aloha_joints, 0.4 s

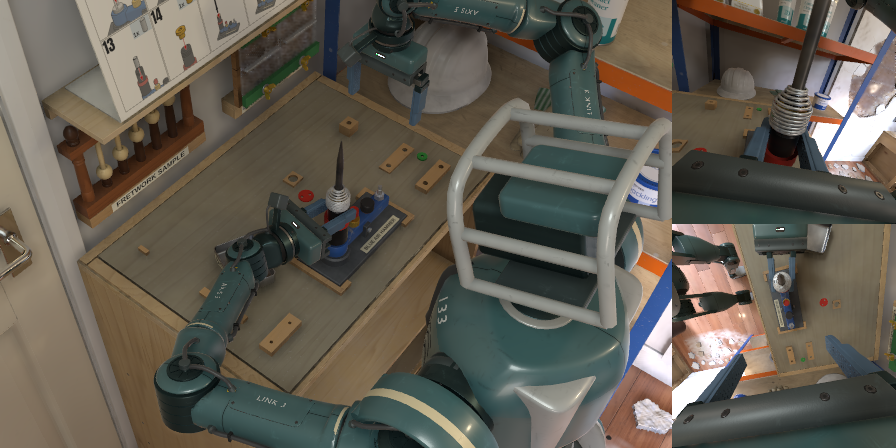R joints 131 47 -101 95 -60 107 -41, 419 -238 1226, -1 0 -100, 100 0 -1, 110. L joints 79 18 -101 83 6 35 69, 434 -153 1028, -19 -98 -8, -98 19 0, 35. Torso joints 418. Base. Camera -99 639 2101, 37 -54 -76, -80 -60 4
[1.375, 0.318, -1.770, 1.449, 0.097, 0.612, 1.205, 0.31, 2.280, 0.825, -1.758, 1.655, -1.054, 1.871, -0.709, 1.00, 0.418, 0.000, 0.000, 0.000]

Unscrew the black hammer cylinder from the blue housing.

[0.942, 0.384, -1.388, 1.902, -0.002, -0.358, 0.997, 0.23, 2.279, 0.829, -1.758, 1.659, -1.055, 1.869, -0.709, 1.00, 0.419, 0.000, 0.000, 0.000]
